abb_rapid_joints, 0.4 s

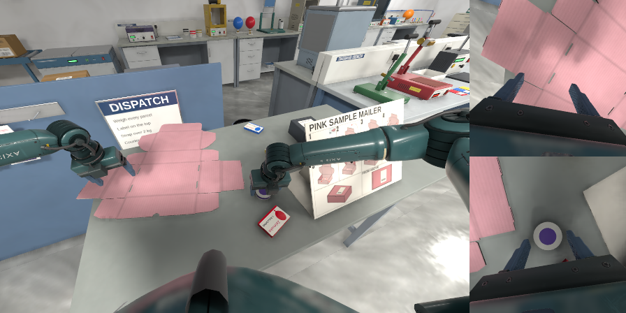R joints 89 38 -113 107 -114 64 -103, 467 -149 826, 25 0 -97, 1 -100 0, 72. L joints 94 56 -111 89 -95 61 -129, 541 344 874, 23 0 -97, 27 -96 7, 90. Torso joints 382. Base. Head -6 42. Camera 113 -9 1317, 74 -8 -67, -11 -99 0
T_ROB_R: MoveAbsJ [88.6,37.6,-112.8,106.9,-113.8,63.9,-102.9], vmax, fine, tool0;
T_ROB_R: g_MoveTo 71.9;
T_ROB_L: MoveAbsJ [94.2,56.5,-110.8,88.7,-95.0,61.3,-129.4], vmax, fine, tool0;
T_ROB_L: g_MoveTo 90.0;
Set_torso [382.4];
Set_base [0.0,0.0,0.0];
Set_head [-6.1,42.1];

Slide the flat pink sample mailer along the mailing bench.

T_ROB_R: MoveAbsJ [92.7,29.4,-109.2,103.0,-107.0,68.7,-101.2], vmax, fine, tool0;
T_ROB_R: g_MoveTo 89.9;
T_ROB_L: MoveAbsJ [95.1,56.3,-112.0,88.8,-94.5,60.8,-129.3], vmax, fine, tool0;
